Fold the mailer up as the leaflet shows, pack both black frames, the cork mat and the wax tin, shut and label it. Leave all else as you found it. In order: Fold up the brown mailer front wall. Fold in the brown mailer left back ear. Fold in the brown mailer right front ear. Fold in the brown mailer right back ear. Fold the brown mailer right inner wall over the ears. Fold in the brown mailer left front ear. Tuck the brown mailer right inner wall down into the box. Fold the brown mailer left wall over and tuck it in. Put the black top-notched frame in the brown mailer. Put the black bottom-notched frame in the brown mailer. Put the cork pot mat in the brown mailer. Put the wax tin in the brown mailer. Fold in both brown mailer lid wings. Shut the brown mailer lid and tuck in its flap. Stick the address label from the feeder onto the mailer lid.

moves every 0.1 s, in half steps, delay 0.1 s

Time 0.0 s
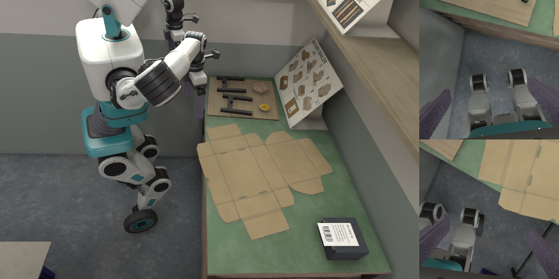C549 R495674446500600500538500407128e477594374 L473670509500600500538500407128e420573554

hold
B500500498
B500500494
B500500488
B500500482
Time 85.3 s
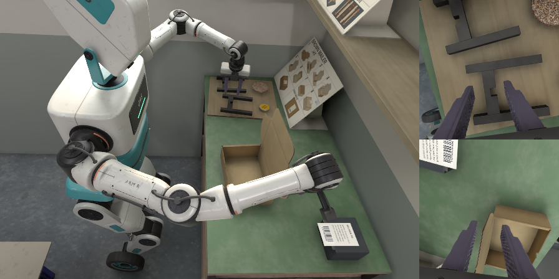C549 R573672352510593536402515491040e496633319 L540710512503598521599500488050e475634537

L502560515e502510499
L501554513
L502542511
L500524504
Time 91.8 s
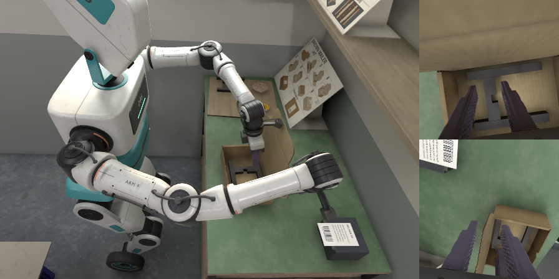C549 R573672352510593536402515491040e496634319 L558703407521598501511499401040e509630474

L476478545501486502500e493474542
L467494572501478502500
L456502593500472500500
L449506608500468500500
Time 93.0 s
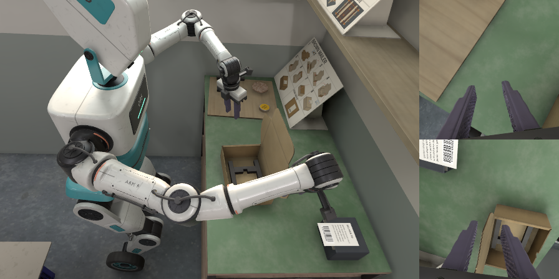C549 R573672352510593536402515491040e496634319 L538701473515598514570499429047e485628528

L494506628501464502500
L495506627500464500500
L495506627502464499503
L494506628503464501500
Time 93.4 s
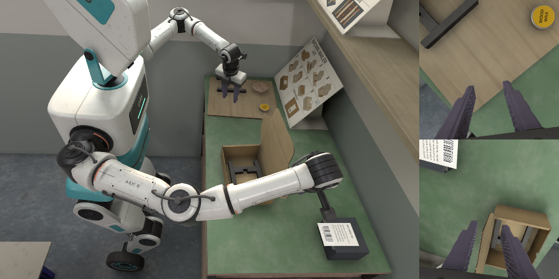C549 R573672352510593536402515491040e496634319 L537703501510598517587499451050e471632539

L495506627503464501500
L495506627502464499500
L494506625502464499500
L496506620503466501500e477502509
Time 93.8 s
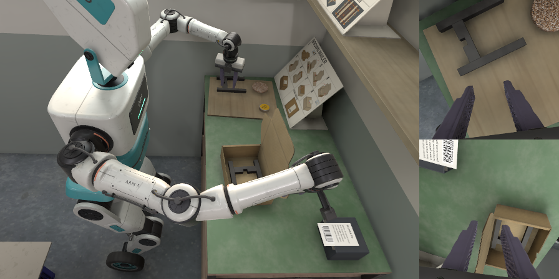C549 R573672352510593536402515491040e496634319 L535704529505598520597500477050e461636544

L496504608503470501500
L497502584502476499500
L498502558502484499500
L502500529502492499500
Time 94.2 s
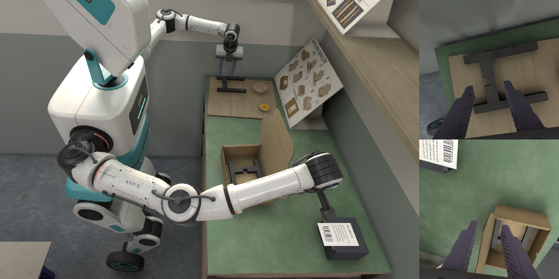C549 R573672352510593536402515491040e496634319 L534705550500598520600500498050e459637545

L501500509
hold
hold
hold
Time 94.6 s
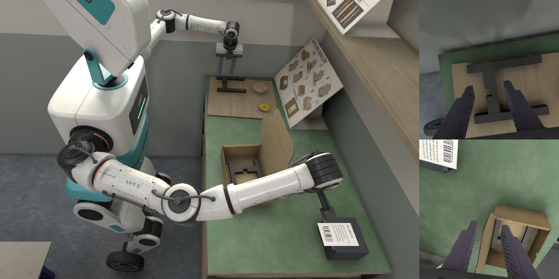C549 R573672352510593536402515491040e496634319 L534705553500598521600500500050e459637545

hold
L502520503
L502540508
L501556513
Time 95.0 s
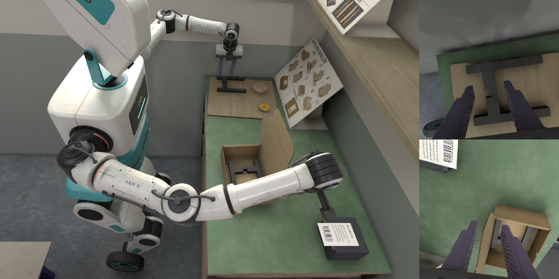C549 R573672352510593536402515491040e496634319 L535709554500598521600500500050e460638545

L501562513
L501556513
L499542510
L499522505
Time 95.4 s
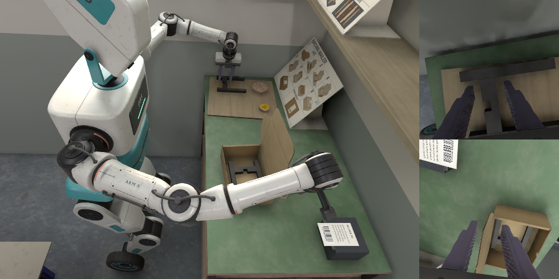C549 R573672352510593536402515491040e496634319 L535721556500598521600500500050e461640544

hold
L500500500
hold
L500500500500500500460
L500500500500500500460
L500500500500500500460
hold
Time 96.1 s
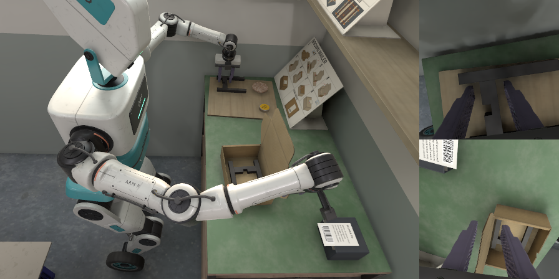C549 R573672352510593536402515491040e496634319 L535722557500598521600500500049e461640544

L500500500500500500460
L500500500500500500473
L500496500
L500480500
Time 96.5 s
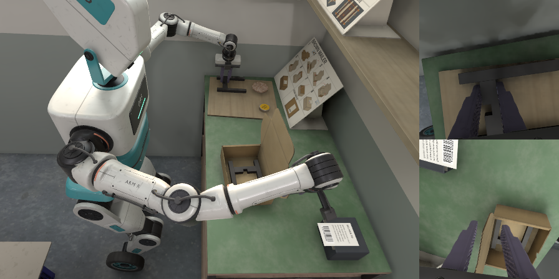C549 R573672352510593536402515491040e496634319 L535722557500598521600500500025e461640544

L500458500
L501434497
L500418493
L501422478500506500500
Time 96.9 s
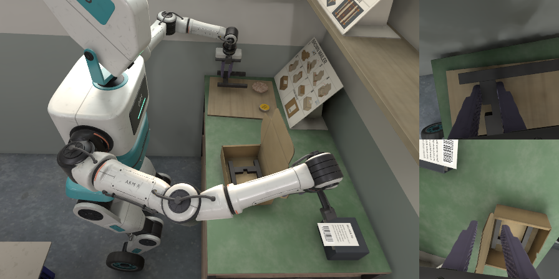C549 R573672352510593536402515491040e496634319 L535709556501598521600499500025e459638545

L499438461500512500500e497480499
L498460436501520502500
L498476412500528500500
L497490392498534501500
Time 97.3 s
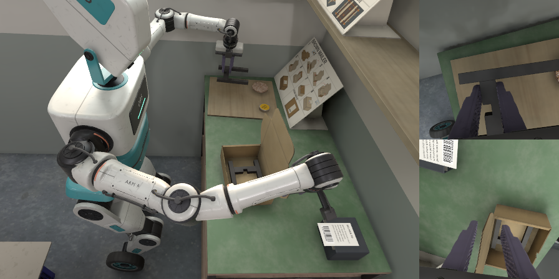C549 R573672352510593536402515491040e496634319 L534699543504598522599500485025e459635545

L496498378498538501500
L497502373498540501500
L497500373498538501500
L497500373498538501500e542478477
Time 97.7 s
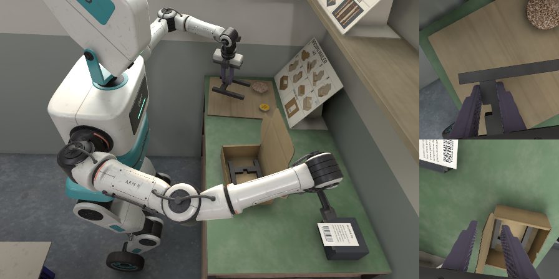C549 R573672352510593536402515491040e496634319 L534699515509598520590500457025e464634542

L497502373498540501500
L497500376498540501500
L496502374497540499500
L498500374497538499500
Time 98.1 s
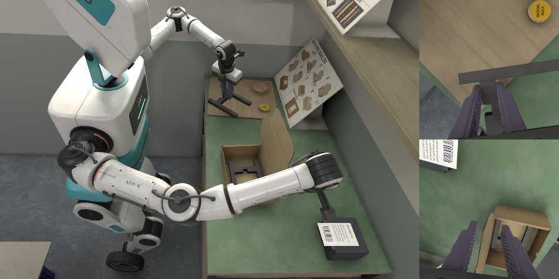C549 R573672352510593536402515491040e496634319 L533699488515598516573500432025e476629535

L498500374498538501500e565476442
L498500374498540501500e564476435
L500500373497540499500e561484430
L508500375497536499500e560490421
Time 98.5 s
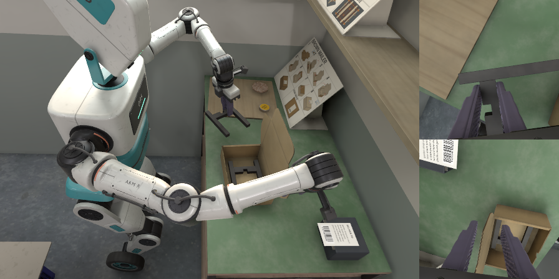C549 R573672352510593536402515491040e496634319 L533699460518598511549500413025e490625521

L519500378498534501500e557490413
L532500380500532500500
L546500383499528498500
L560500391497524499500
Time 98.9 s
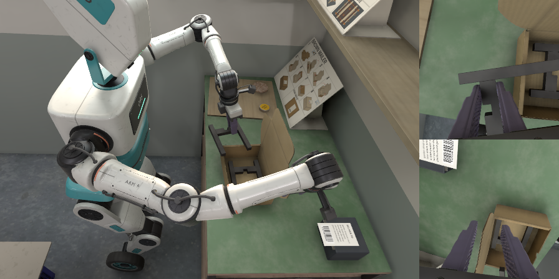C549 R573672352510593536402515491040e496634319 L540699433520598507527501404025e503624499

L569500397497520499500
L568500407499516498500
L562500418498514497500
L549498438498512497500
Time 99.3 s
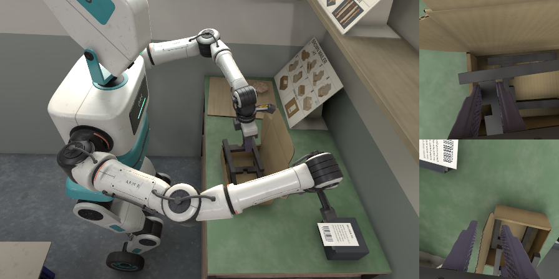C549 R573672352510593536402515491040e496634319 L553699412520598503514500401025e508627478

L533500461499508498500
L517498482
L507498496
L503498501499500498500
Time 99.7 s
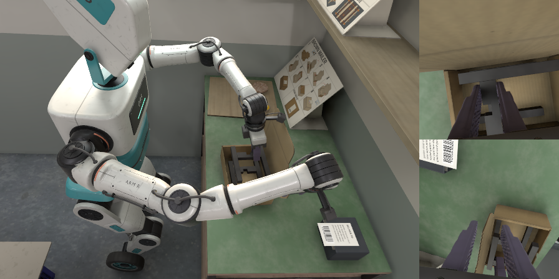C549 R573672352510593536402515491040e496634319 L558699406520598502511500401025e509629471

hold
L501502502
L501516502
L500534500
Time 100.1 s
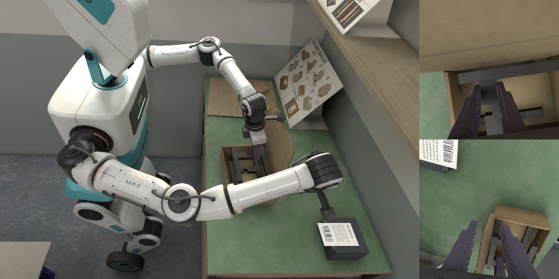C549 R573672352510593536402515491040e496634319 L558701407521598502510500401025e509629472

L500552500
L500562500
L500560500
L500548500
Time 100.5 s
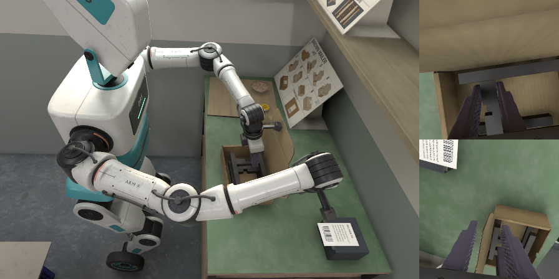C549 R573672352510593536402515491040e496634319 L558713407521598502511500401025e510636471

L500536500
L500530500498500501515
L500516500
L500504500500500500500
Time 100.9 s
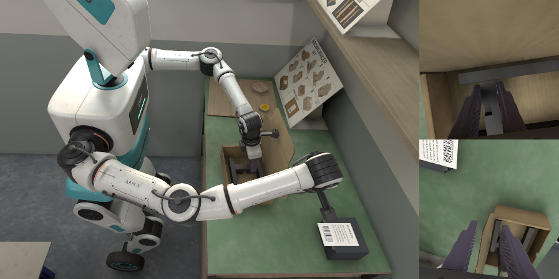C549 R573672352510593536402515491040e496634319 L558719407520598502511499401025e510639471

L500502500
hold
hold
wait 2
L500478500
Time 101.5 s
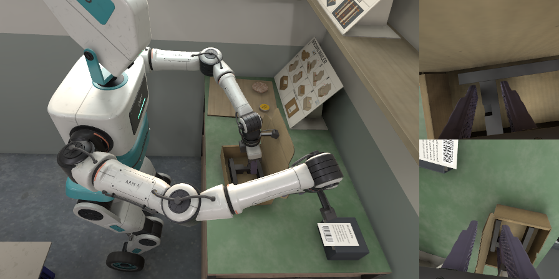C549 R573672352510593536402515491040e496634319 L558720407520598502510500401040e510639471

L500454500
L500430500
L498418501
L495428510
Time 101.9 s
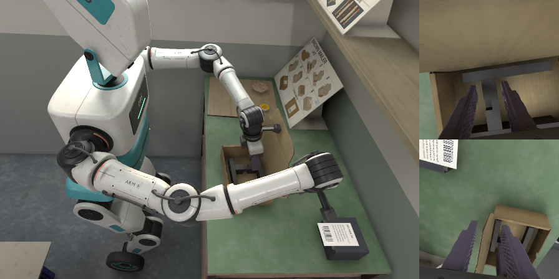C549 R573672352510593536402515491040e496634319 L558708407521598502511499401040e509632472

L489448523502498499500
L479474546501494497500
L467492565502492496500e489476570
L458500589502490496500
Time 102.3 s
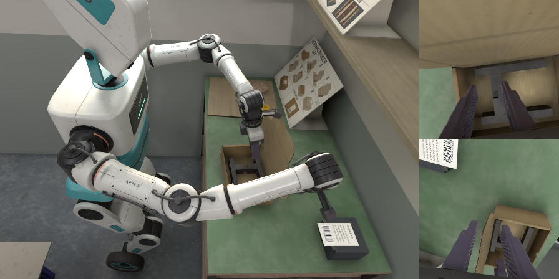C549 R573672352510593536402515491040e496633319 L554699414522597503513500401040e508626482

L452504606503486493508
L458506619503484493500
L468508625504486495521
L491508627504486495500
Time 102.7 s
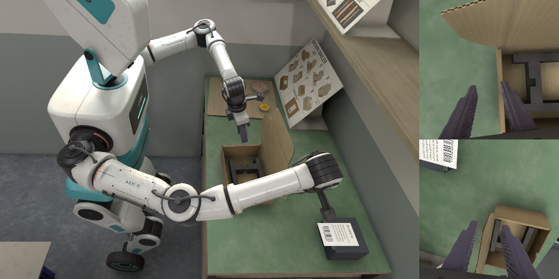C549 R573672352510593536402515491040e496633319 L545699438527596507523500403042e500625506

L511508629504484495518
L528506626504484495500e450506572
L540506623504486495510
L548504621505488492500
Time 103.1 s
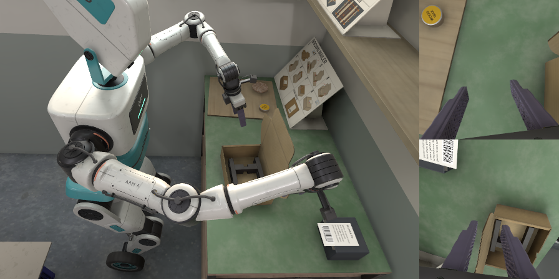C549 R573672352510593536402515491040e496634319 L548701465530595512534501406080e489627523

L547506619505488492510
L547506619503486493500
L550506620503486493510
L550506620505486492500e474508523
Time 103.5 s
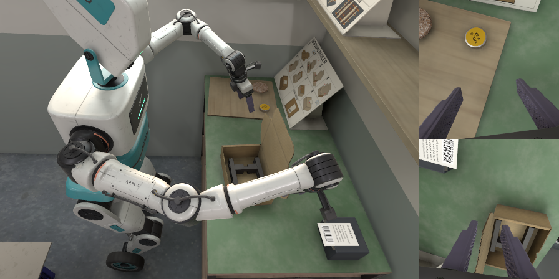C549 R573672352510593536402515491040e496634319 L559702492534593517543501410100e481631532

L550504620505486492508e480506517
L549502618505486492500e485512514
L546504617503486493504e491510508
L544506611503488493500
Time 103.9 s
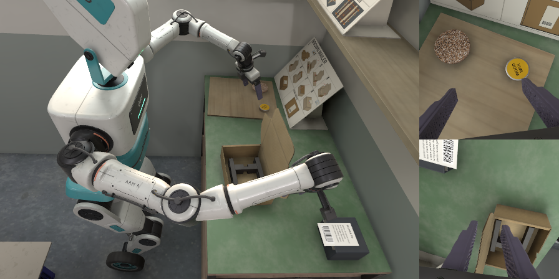C549 R573672352510593536402515491040e496634319 L569703518536591523552501415113e478633535

L543504601503490493500
L534502578503492493500
L523500554503494493500
L513500525
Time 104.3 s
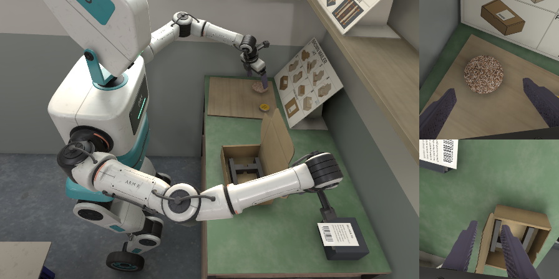C549 R573672352510593536402515491040e496634319 L577704538538589527558500419113e479635534

hold
hold
hold
L506518506
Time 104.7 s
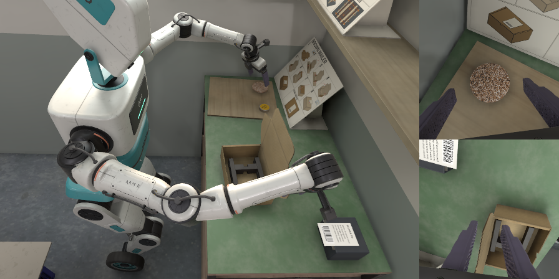C549 R573672352510593536402515491040e496634319 L578704540538588528558500419113e479635534

L514538512
L523552514
L525556515
L521550515
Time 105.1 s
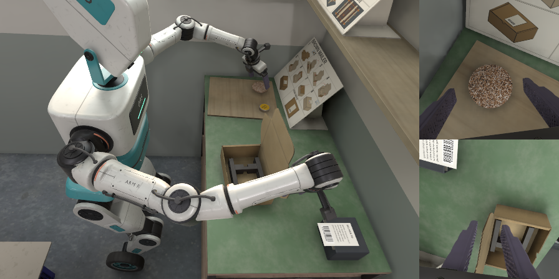C549 R573672352510593536402515491040e496634319 L582713543538588528559500419113e483640531

L517538513
L509520506
L503506501
hold
